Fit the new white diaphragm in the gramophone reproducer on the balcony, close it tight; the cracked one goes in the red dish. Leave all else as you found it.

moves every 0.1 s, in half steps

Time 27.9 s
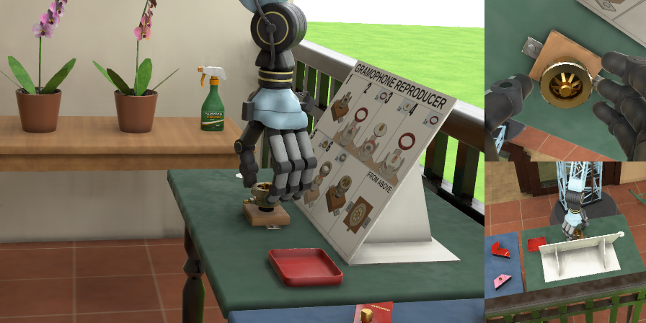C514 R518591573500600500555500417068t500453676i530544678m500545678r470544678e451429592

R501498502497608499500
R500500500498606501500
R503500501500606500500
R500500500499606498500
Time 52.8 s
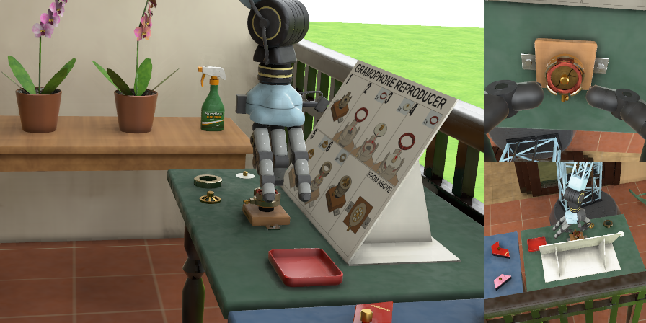C514 R518590572500600500521500402040t500467658i530624657m500531660r470624657e452432606

R502528499
R500522500
R500516500
R500508500
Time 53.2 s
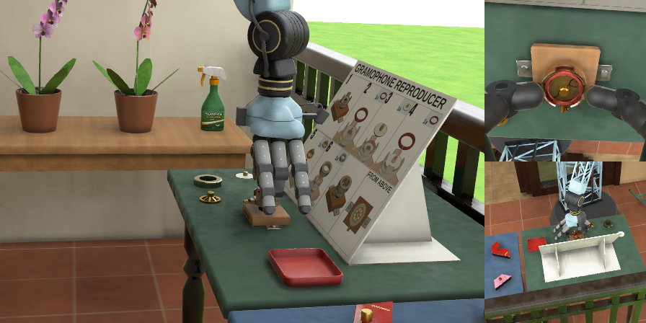C514 R518595572500600500522500402040t500467658i530624657m500531660r470624657e455435605

hold
hold
R500498500498500501500t500503500m500498500
Rt500506500m500495500
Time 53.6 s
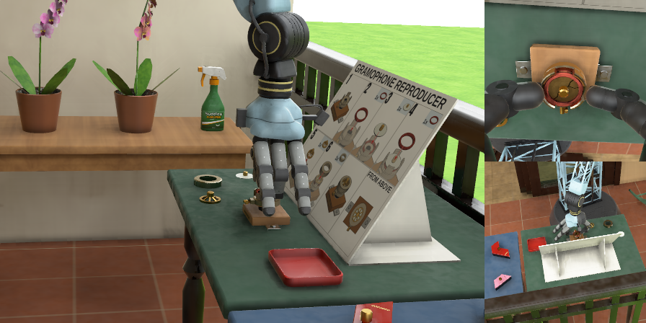C514 R518595572500600500522500402038t500468658i530624657m500530660r470624657e455435605

Rm500495500
Rt500504500m500495500
Rt500499500m500498500
Rt500500499i500498502m500498499r500498502
Ri500496504r500495504
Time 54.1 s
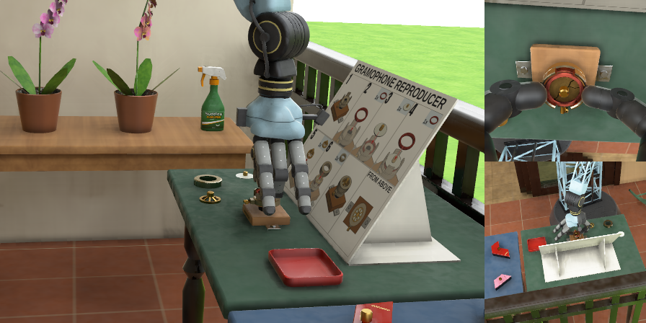C514 R518595572500600500522500402033t500470658i530624657m500526661r470624657e455435606

Rt500502499i500495504m500497499r500494505
Ri500494505m500498499r500494505
hold
Ri500497503r500497502
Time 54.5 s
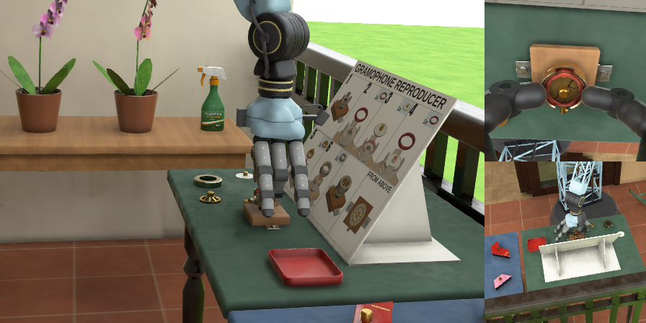C514 R518595572500600500522500402033t500470658i530618662m500526660r470617663e455435606

hold
R498496501t500501499i500499501
R498490501i500503497r500501499
R500484500r500502499
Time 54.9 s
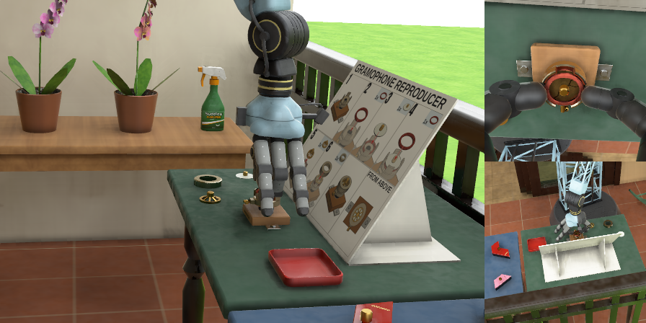C514 R518594572500600500522500402033t500470658i530616664m500526660r470616664e454434606

R499482498t500501500i500505496
R498480494m500499500r500502499
R493480485500502500500
R488488468500506500500i500503497r500501499
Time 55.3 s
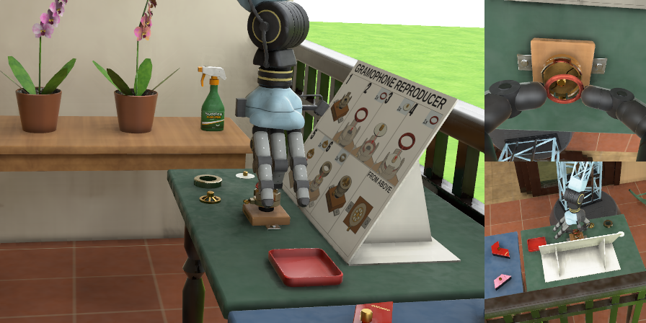C514 R517590571500600500521500402033t500470658i530620661m500526660r470619662e452432605

R481498454500510500500r500501499
R474508439500512500500
R471514429498514501500
R469518424498518501500
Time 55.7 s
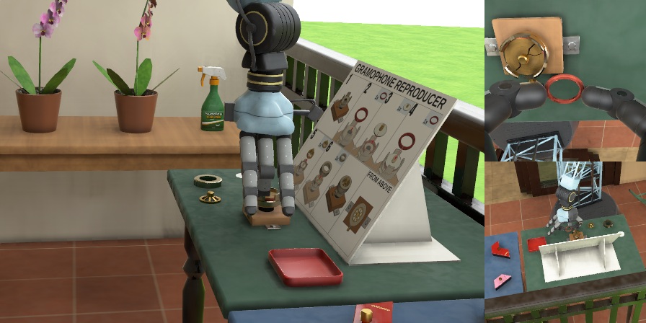C514 R512591558500600499513499401033t500470658i530617664m500526660r470619661e453431599

R469520424497520499500
R468524428497518499500
R472530440498514501500
R481536454498512501500
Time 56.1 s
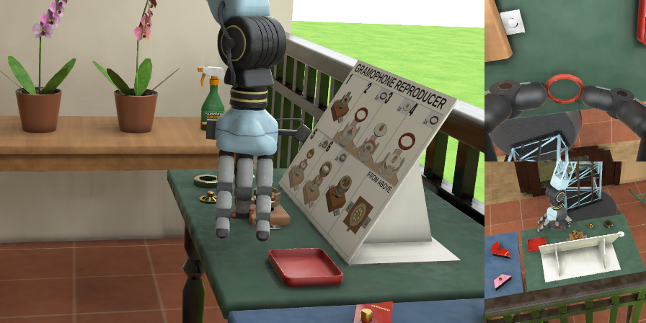C514 R506597543500600498500498400033t500470658i530617664m500526660r470619661e455434590

R487536466498508501500
R492534482500506500500
R498532492500504500500
R499524498
